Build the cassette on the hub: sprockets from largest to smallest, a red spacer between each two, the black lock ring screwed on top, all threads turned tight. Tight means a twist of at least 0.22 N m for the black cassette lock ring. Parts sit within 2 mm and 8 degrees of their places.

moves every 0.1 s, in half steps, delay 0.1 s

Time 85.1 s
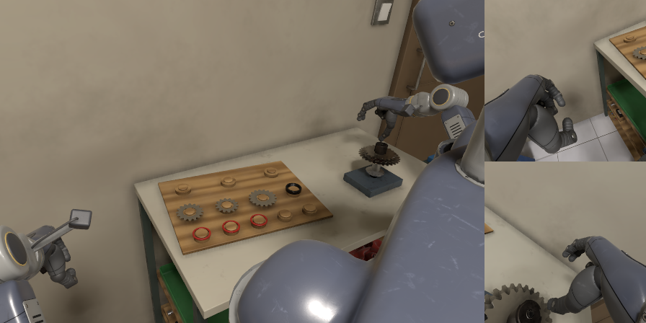C530 R603607492479592532449461577076t515501624i523592625m507592625r490541566l479539560e647618397 L428621356521594526554511416012t517472607i518435608m506456574r490460566l479461560e462627271

R501478497
R503490496
hold
R502500499
hold
R498500496t500507501i500494501m500496500
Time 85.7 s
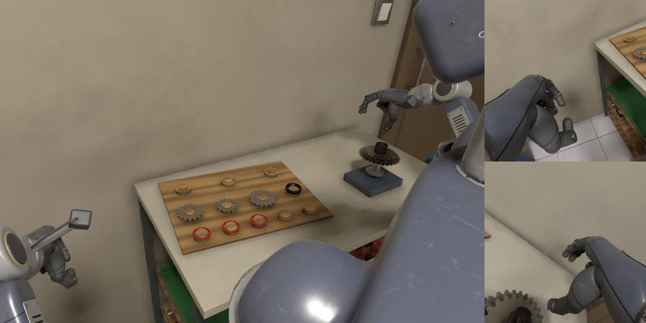C530 R603603492479592532449461577076t515501624i523592625m507592625r490541566l479539560e647614400 L428621356521594526554511416012t517472607i518435608m506456574r490460566l479461560e462627271

R490500489m500489500
R480498481i500494500e505498496
R459496464497500499500t500504500i500497500m500495500e505500496
R440494449496500497500i500497500m500497500e502500499
R429496439494500496500t500502500i500496500m500499500e499494507
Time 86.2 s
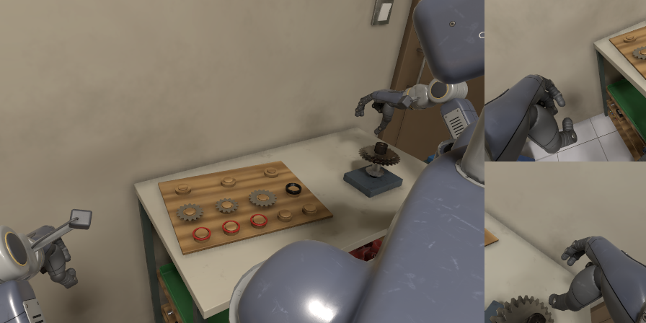C530 R596602487479593531448462577060t515508625i523585626m507582625r490541566l479539560e648615399 L428621356521594526554511416012t517472607i518435608m506456574r490460566l479461560e462627271

R422500435491500495500t500503500i500496500e499492512
R419504432490500494500i500499500m500498500e494488520
R422510433490498494500t500512499i500496500m500494499r500500498l500500498e490488525
R422518433491498495500t500502500i500499500m500499500r500499500l501500500e484490527
R422526435491500495500m500502500e480490532
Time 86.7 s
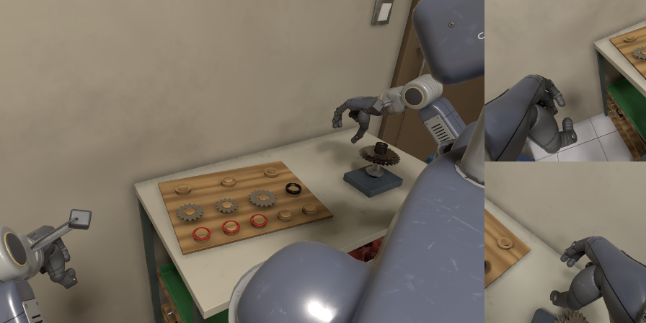C530 R574603469484596524446471579048t515516624i523580626m507578625r490541565l478539559e647613402 L428621356521594526554511416012t517472607i518435608m506456574r490460566l479461560e462627271

R423530437490500494500r500500501l500500501e473490537
R423534437490500494500e466490541
R425536436490500494500e459490544
R426536438490500494500e453490549
R426534438490500494500e445488553
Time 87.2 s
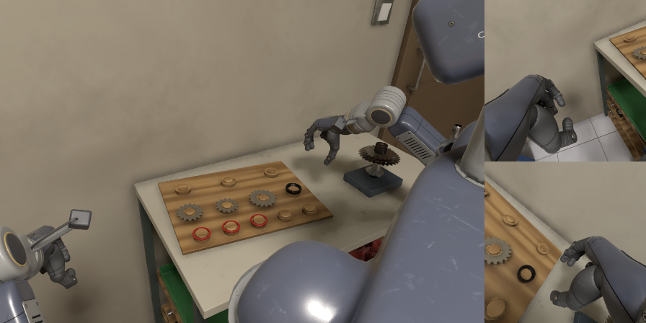C530 R553612451490598515445482582053t515513625i523580626m507581625r490540566l478539560e639611412 L428621356521594526554511416012t517472607i518435608m506456574r490460566l479461560e462627271

R425534436491500495500e434488552
R423536437491498495500
R424536439490498494500
R426536438490500494500
R426536438491500495500e406492530
